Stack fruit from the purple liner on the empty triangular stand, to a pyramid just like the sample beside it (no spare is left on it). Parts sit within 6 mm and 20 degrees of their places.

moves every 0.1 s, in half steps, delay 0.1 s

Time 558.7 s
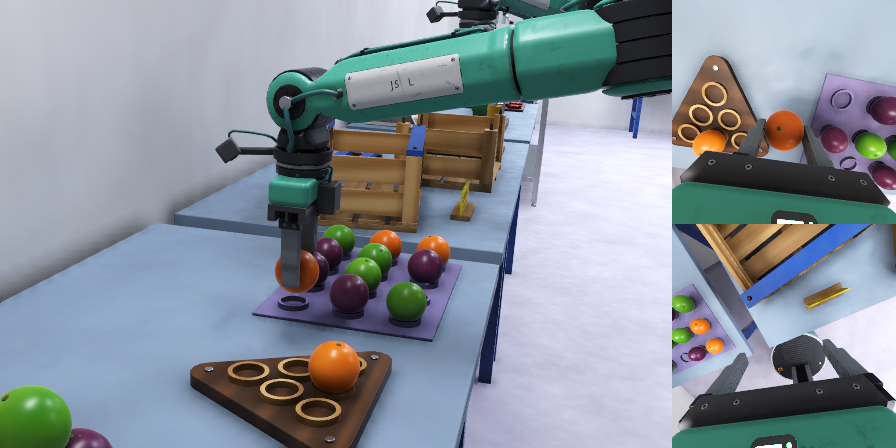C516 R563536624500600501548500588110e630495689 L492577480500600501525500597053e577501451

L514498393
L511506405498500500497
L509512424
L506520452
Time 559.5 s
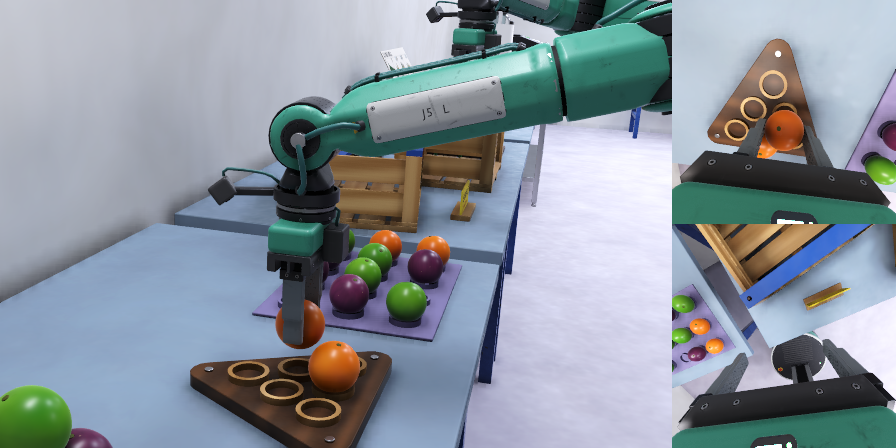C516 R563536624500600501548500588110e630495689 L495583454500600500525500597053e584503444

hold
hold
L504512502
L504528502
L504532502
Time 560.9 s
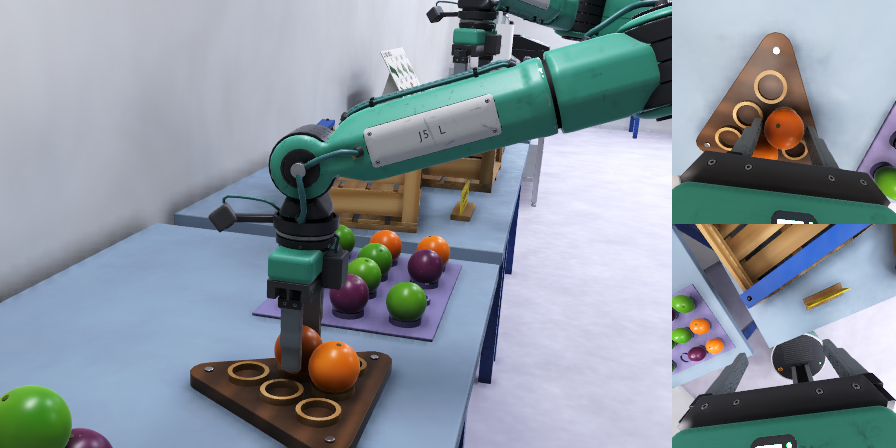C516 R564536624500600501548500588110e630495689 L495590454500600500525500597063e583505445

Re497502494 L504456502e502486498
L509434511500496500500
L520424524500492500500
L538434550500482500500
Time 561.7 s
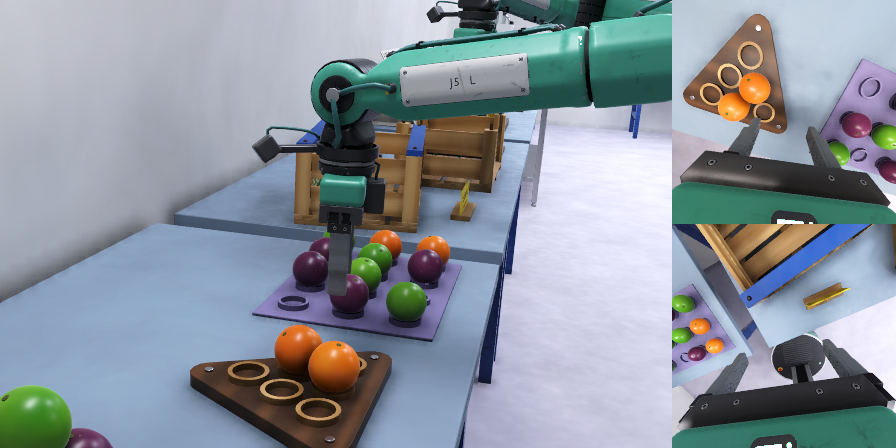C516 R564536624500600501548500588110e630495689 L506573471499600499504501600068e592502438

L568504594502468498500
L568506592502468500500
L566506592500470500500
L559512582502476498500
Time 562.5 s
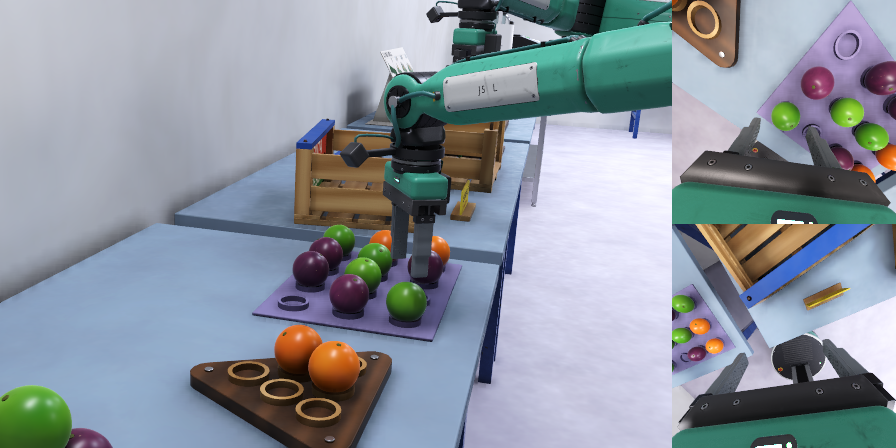C516 R563536624500600501548500588110e630495688 L527579501500600500472500596068e592503438

L504506500
hold
L502498500
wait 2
L504512502
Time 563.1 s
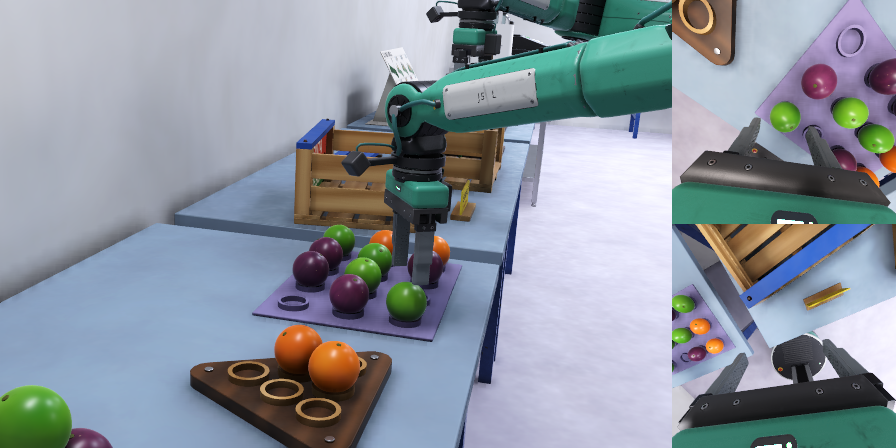C516 R563536624500600501548500588110e630495688 L528581502500600500472500596068e592503438

L504528504500500500497
L504542504
L504546502502500500497
Re499502494 L504540500500500500497e485498513
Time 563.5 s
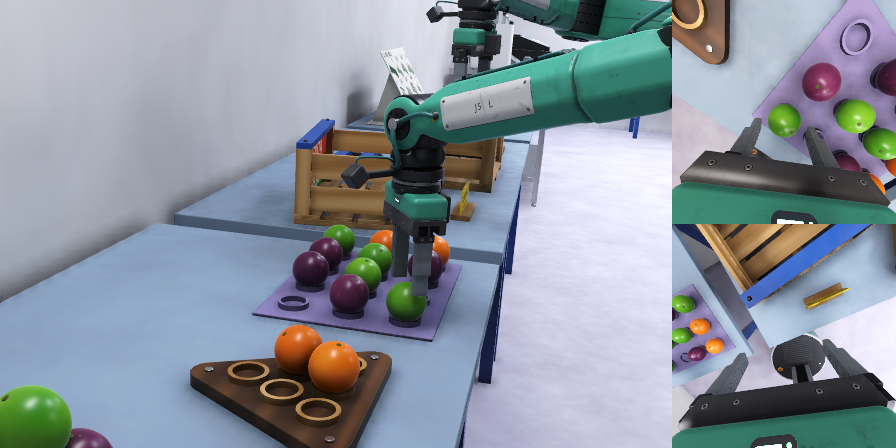C516 R563536624500600501548500588110e630495688 L527586502500600500472500596065e590503439

L504526500500500500497
L502510502500500500497
L504504500500500500497
L502498500500500500497
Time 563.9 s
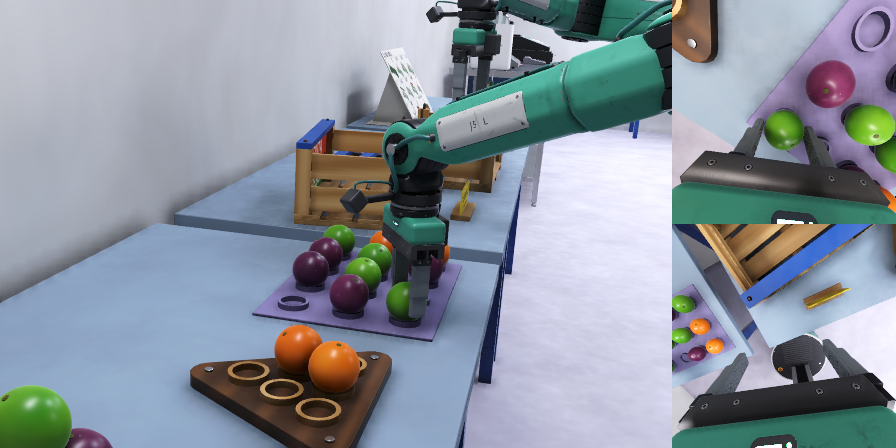C516 R563536624500600501548500588110e630495688 L528593502500600500472500596059e588503441

L502498500500500500497
L502496500500500500497
L502494500500500500497
L502478500
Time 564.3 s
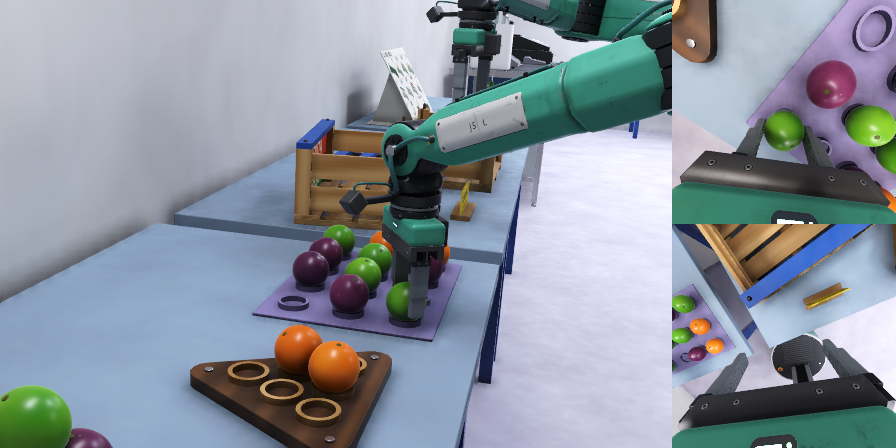C516 R563536624500600501548500588110e630495688 L528593502500600500472500596055e588503441

L502458500500500502497
L497434488500496502497
L489424469500490500497
L473438439500478500497
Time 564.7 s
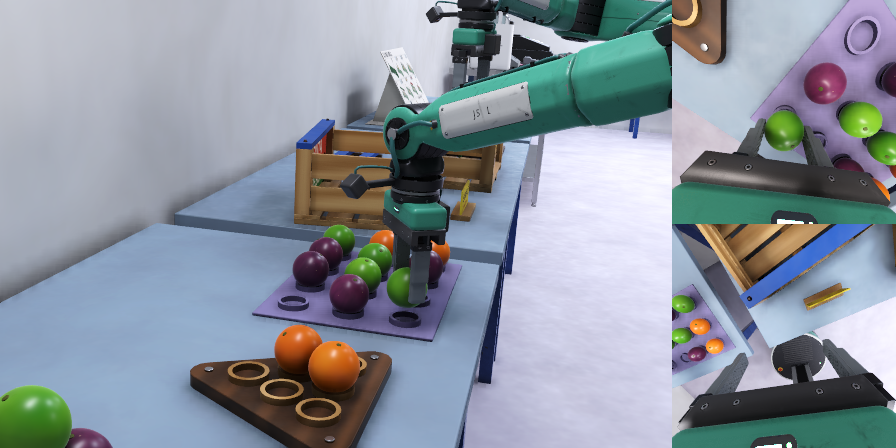C516 R563536624500600501548500588110e630495688 L527586501500600500471500596053e591503439

L462462414500468500497
L457482398500462500497
L455492394500462500497
L455496394498462500500
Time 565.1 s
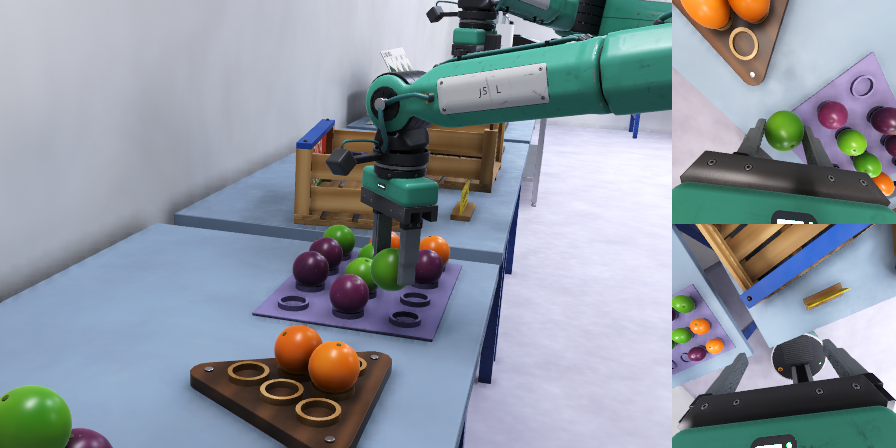C516 R563536624500600501548500588110e630495688 L520577485500600501453500588053e596502435

L457498400498464502497
L464506412498470502500
L469512425498480502500
L480520454500490500500
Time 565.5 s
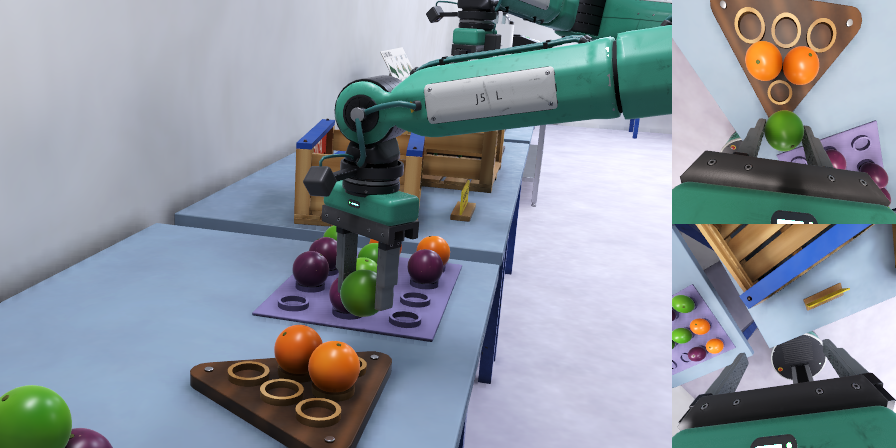C516 R563536624500600501548500588110e630495689 L511578464500600500432500573053e597503435

L494524479500496500497
L501516494
L502506500
hold
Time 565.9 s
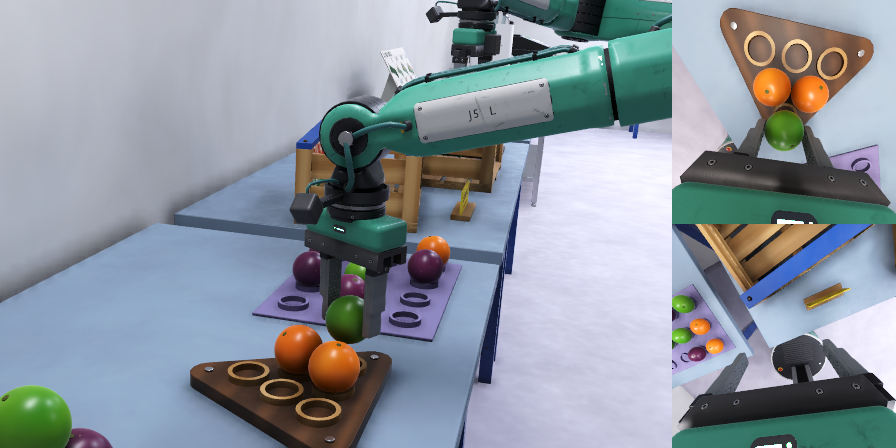C516 R563536624500600501548500588110e630495689 L508582458500600500429500570053e595503436

hold
L504496500
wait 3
L504512502
L504528504
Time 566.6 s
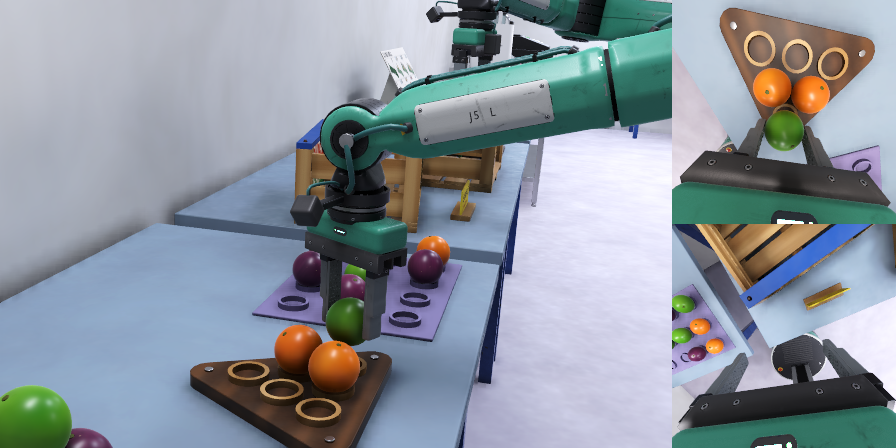C516 R563536624500600501548500588110e630495689 L508583458500600500429500570053e595503436

L504532504
L502524502
L502514502
L502504500500500502510
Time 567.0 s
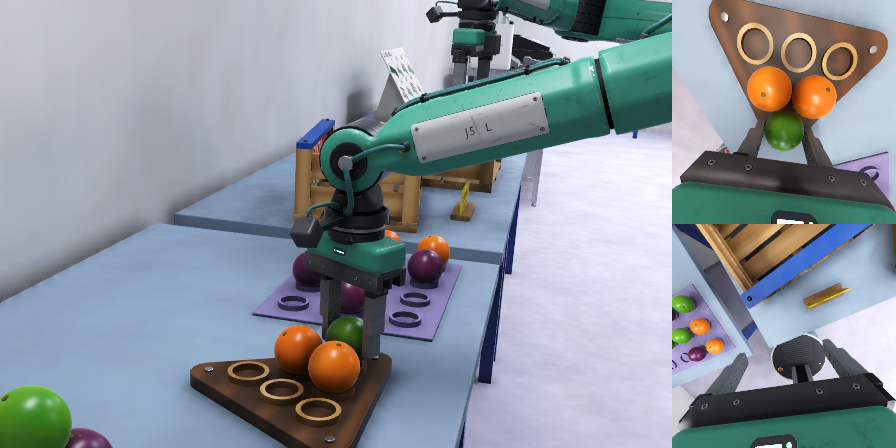C516 R563536624500600501548500588110e630495689 L508589458500600500429500570053e594503437

L504498500
hold
hold
hold
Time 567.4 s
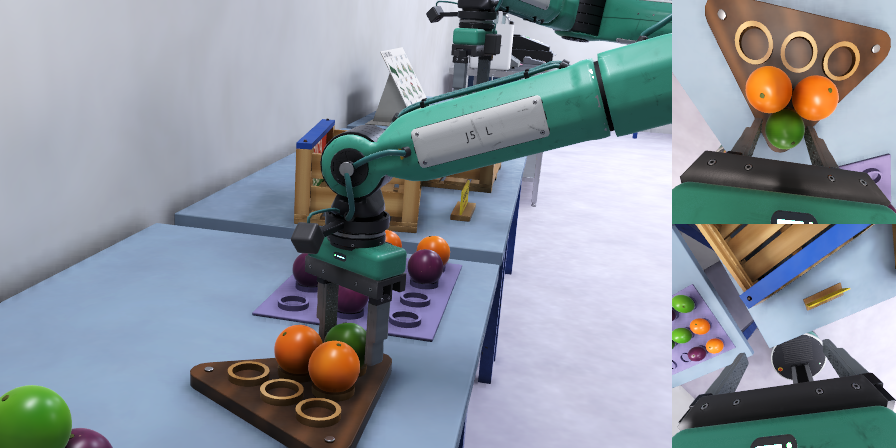C516 R563536624500600501548500588110e630495689 L508590458500600500429500570063e594504437

hold
L502480500500500500505
L502460502
L503438512
L508426527
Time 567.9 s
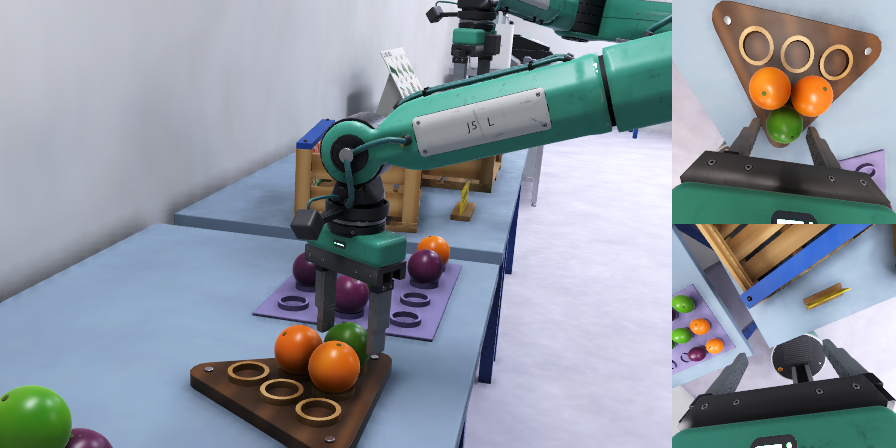C516 R563536624500600501548500588110e630495689 L508585458500600500429500570068e594503436

L511432555
L515450584
L517472604
L518486608
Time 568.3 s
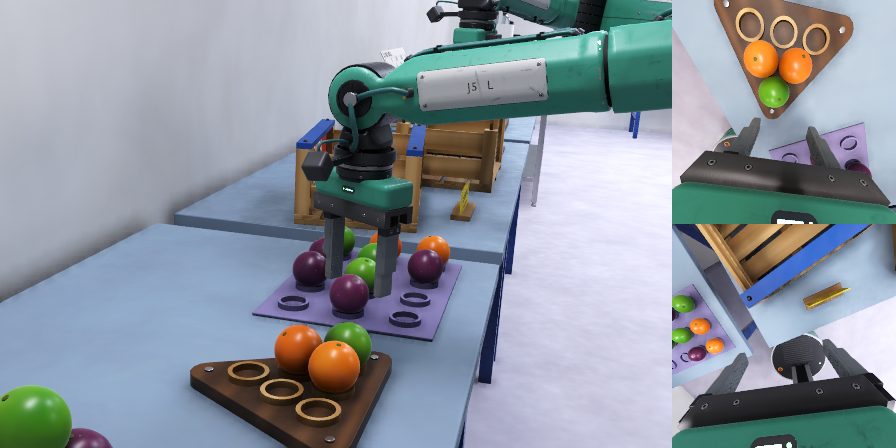C516 R564536624500600501548500588110e630495689 L510573471499600500429500570068e595502436

L520494608
L521494606
L520496608e455496532
L520494608e453496536
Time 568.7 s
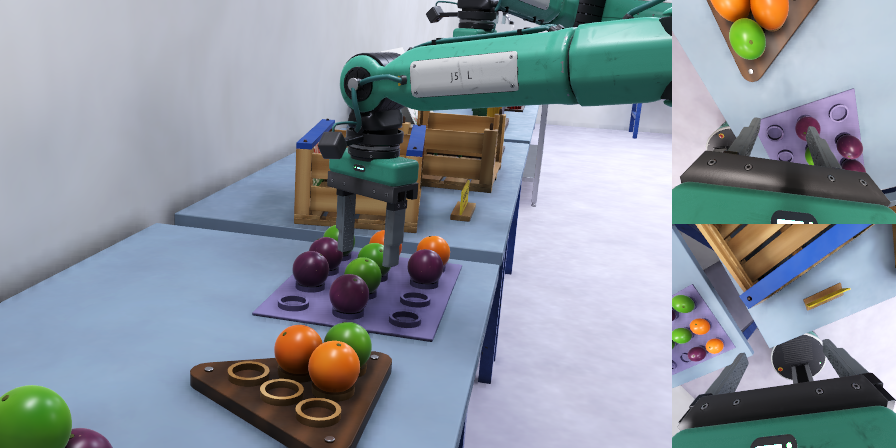C516 R563536624500600501548500588110e630495688 L513572493500600500429500570068e590503440

L518494608e450498540
L520494608e450500544
L520494608e445498551
L520494608e447496555
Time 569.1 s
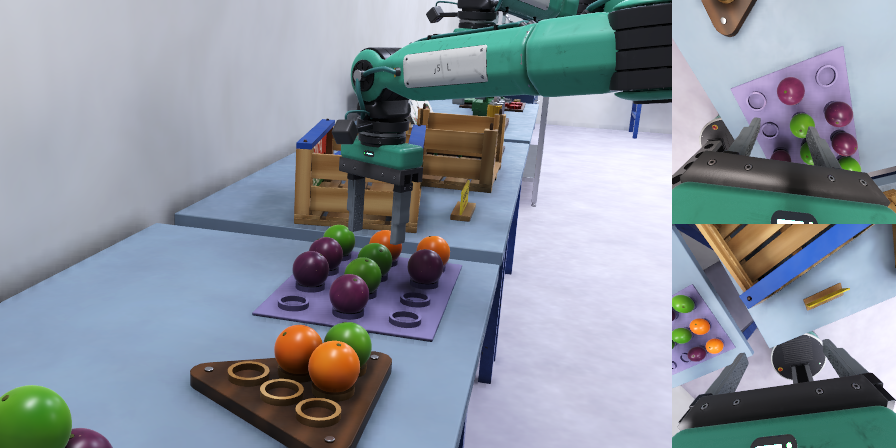C516 R563536624500600501548500588110e630495688 L517571516499600500429500570068e580502448

L520494608
L518494608
L518496608
L520496608
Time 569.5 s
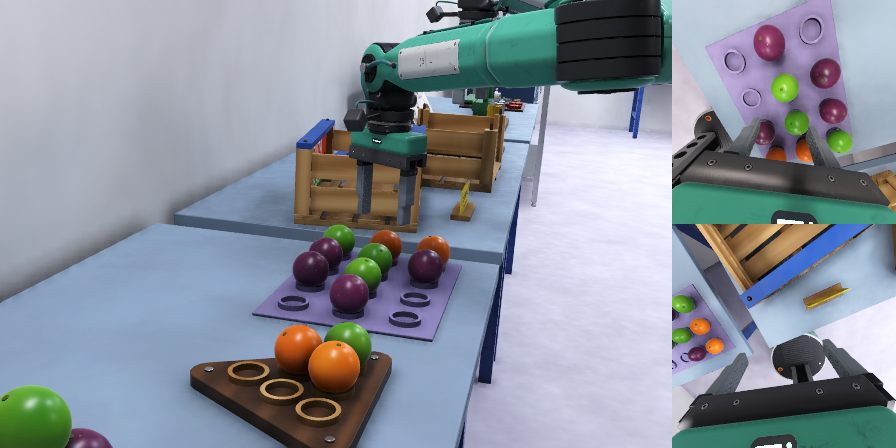C516 R563536624500600501548500588110e630495688 L520571538499600500429500570068e570501459

L521502606e451500576
L519510600e455500580
L515526582e463506571
L511540555
